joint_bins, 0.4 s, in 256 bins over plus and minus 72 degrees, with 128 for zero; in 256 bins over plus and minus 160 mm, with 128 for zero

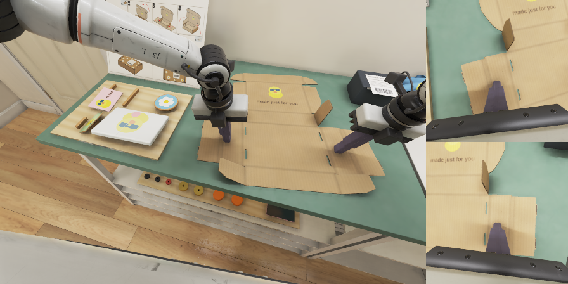R joints 86 62 -94 99 -94 70 -139, 510 -308 797, 20 12 -97, -4 -99 -13, 0. L joints 109 15 -123 94 -80 51 -109, 499 25 798, 17 -15 -97, -5 -99 15, 0. Torso joints 273. Base. Head 9 53. Camera 143 12 1234, 60 10 -79, 16 -99 0

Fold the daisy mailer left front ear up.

128 128 128 138 124 128 139 0 128 134 127 130 127 128 124 0 128 128 128 128 128 128
